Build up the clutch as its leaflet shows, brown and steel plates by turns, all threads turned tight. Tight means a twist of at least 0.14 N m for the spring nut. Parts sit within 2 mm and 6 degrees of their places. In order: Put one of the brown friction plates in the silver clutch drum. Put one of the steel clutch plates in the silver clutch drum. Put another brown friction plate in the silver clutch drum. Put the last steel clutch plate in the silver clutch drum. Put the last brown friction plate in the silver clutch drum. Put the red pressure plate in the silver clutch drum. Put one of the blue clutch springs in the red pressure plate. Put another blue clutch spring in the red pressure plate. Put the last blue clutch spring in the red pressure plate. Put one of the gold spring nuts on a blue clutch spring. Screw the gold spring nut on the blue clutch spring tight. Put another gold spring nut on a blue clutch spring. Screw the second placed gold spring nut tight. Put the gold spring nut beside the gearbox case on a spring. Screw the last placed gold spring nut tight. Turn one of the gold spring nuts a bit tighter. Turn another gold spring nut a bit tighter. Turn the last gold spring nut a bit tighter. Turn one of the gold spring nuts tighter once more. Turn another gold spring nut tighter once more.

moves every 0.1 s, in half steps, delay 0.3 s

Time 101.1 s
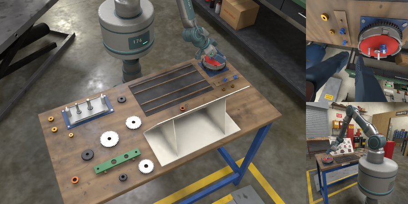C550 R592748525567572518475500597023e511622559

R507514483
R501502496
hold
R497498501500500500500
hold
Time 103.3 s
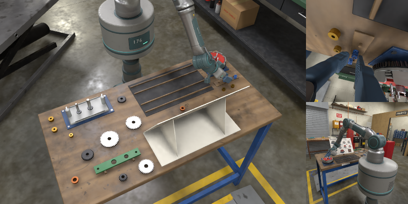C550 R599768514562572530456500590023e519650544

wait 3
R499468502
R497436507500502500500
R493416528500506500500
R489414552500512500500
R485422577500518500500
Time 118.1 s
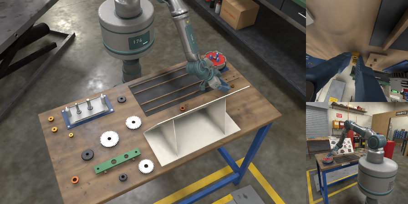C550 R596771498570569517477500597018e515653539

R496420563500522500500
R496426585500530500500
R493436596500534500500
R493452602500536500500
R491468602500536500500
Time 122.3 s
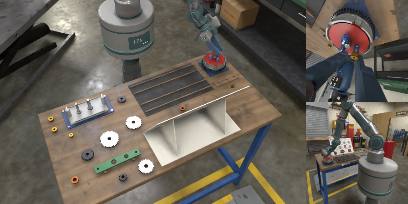C550 R593751546558577474540501592026e521614583

R492502508514500529500
R492502506515500531500
R489504505520502537500
R491504504522502536500
R492500501516500528500
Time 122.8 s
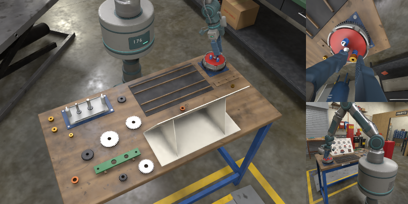C550 R591753547528595485540503592026e523615584

R491498500511500515500
hold
hold
hold
R498498501500500500475
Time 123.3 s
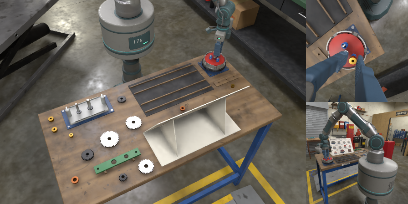C550 R590754548501600500540500592026e528622581

hold
hold
hold
R499496503498506501500
R500496500498542501500
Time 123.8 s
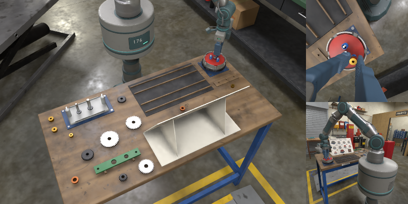C550 R589754548501600500540499592018e529622580

R504496498500586500500
R502496496502608499500
R502496496501614499500
R501496496500614500500
R498496495500614500500
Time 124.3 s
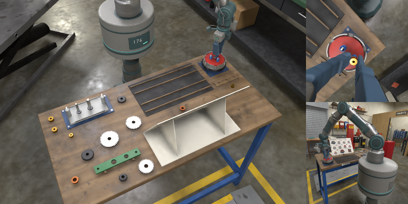C550 R590754547500600500567500574018e529623580

R497496493500614498500
R496496494500614498500
R495496495500614500500
R494496496500610500500
R494496499500572500500
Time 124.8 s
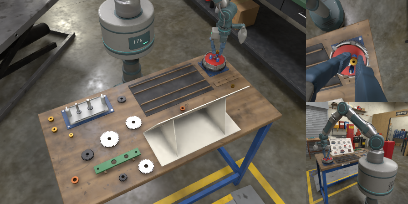C550 R590754545500600500597500478018e529624579

hold
R499496502500504500500
hold
R499496502500502500510
R499496502500502500506
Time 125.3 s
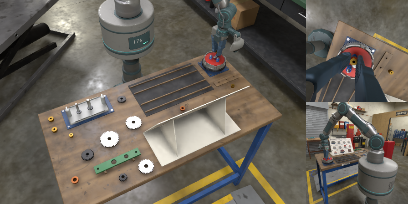C550 R589754544500600500557500418018e529624578

hold
R498498503
R498498503500494500500
R501496503500454500500
R507496505498408499500
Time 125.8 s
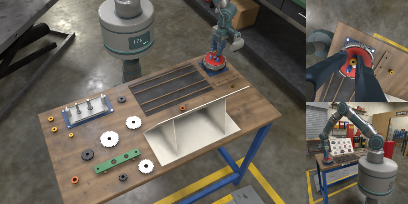C550 R590754544500600500556500417024e529624578

R507496507499386499500
R503498510500382500500
R498498512500382500500
R496496511500382500500
R494496512500382500500
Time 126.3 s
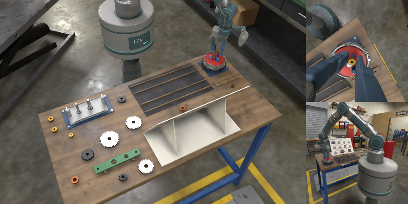C550 R591754545501600500596499471024e529624579

R491496512500382500500
R490496510500382500500
R488498508500382500500
R486498505500382500500
R486498502500382500500
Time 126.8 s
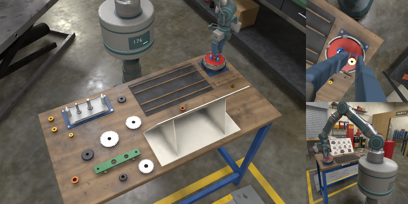C550 R590754548501600500568500574024e529623580

R486496499498382500500
R484498497498382500500
R487496494500382500500
R489496492500382500500
R491496489497382500500
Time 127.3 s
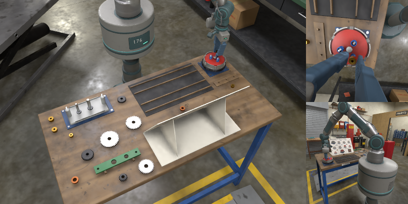C550 R587754549501600500463500593024e528621581

R493498490497382500500
R496498491498382501500
R498498488498382500500
R502496490498382500500
R506496493500386500476
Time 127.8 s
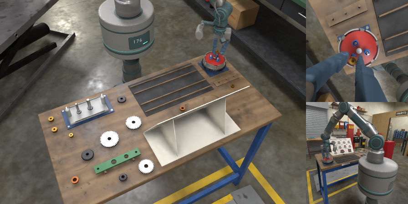C550 R586754546501600500400501508024e527621579

R504498497500426500500
R500498500498474499500
hold
R499498501500506500500
R497498506500544500500
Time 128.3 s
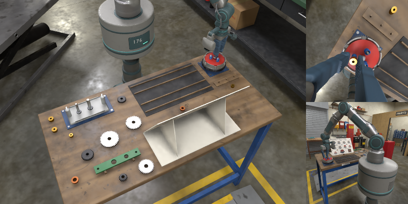C550 R587754544501600500431501427018e527622578

R494498508501592499500
R497498510501616498500
R496498512503620499500
R499498512502618499500
R502498510502618498500
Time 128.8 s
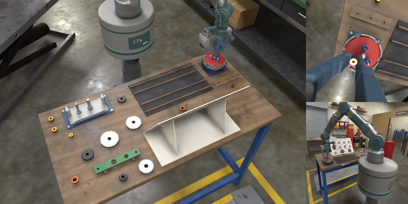C550 R586754545501600499406500465018e527622579

R504498509502618498500
R506498508501618497500
R508498507502618499500
R508498506503618497500
R509498505502618496500
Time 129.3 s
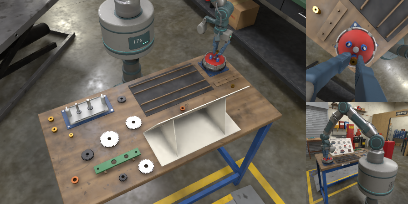C550 R587754547500600499428500569018e528622580

R508498502500618498500
R508498498500618498500
R507498496500618498500
R506498495501618497500
R505498494500618497500
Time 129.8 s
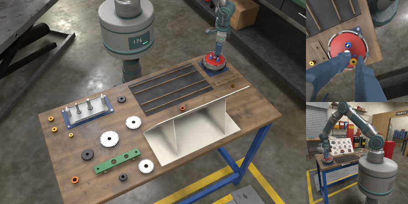C550 R589754548500600500530500595018e529622580

R502498494500620497500
R501498494501620498500
R498498493500618500500
R496498492500618500500
R495498493500618500500
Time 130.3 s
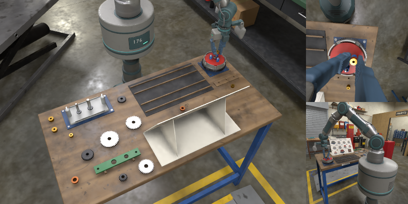C550 R590754546500600500599499514018e529624579

R493498494500614500500
R495498496500574500500
R497498500500528500500
hold
hold
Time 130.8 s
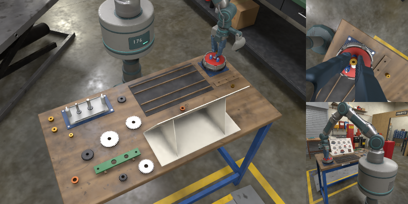C550 R590754544501600500560500420018e529624578

R497498501500500500500
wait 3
R497498501500500500510
R497498501500500500506
hold
hold
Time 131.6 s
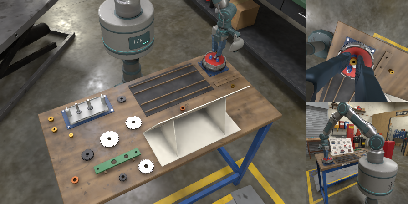C550 R590754544501600500556500417018e529624578

R497496501500498500500
R501496503500462500500
R507496504498414499500
R508498506498388499500
R505498509500382500500
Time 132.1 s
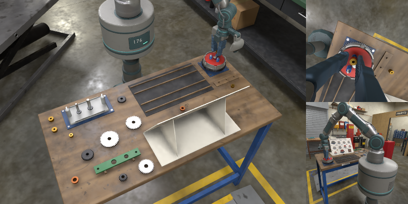C550 R590754544500600500559500419024e529624578

R499498512500382500500
R497496513500382500500
R494496512500382500500
R492496510500382500500
R490498511500382500500
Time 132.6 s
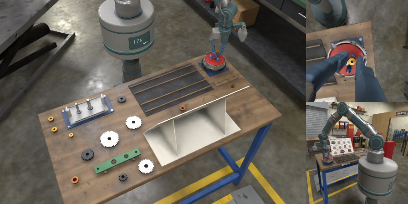C550 R591754546501600500599499511024e530624579

R488498509500382500500
R487498506500382500500
R486496503498382501500
R485496499498382500500
R486498498500382500500
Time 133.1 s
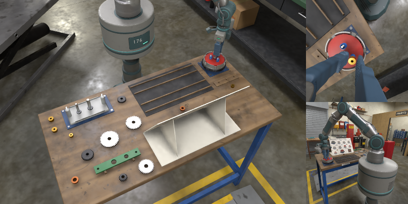C550 R590754549501600500533500594024e529623580

R487498495500382500500
R487496494500382500500
R489496491497382500500
R491498489497382500500
R495498489498382501500
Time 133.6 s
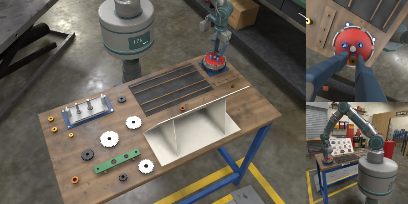C550 R587754548501600500430500571024e528621580

R497496488500382500500
R502496490500382500500
R506498493498382500476
R505498498498416499500
R502496501498466499500
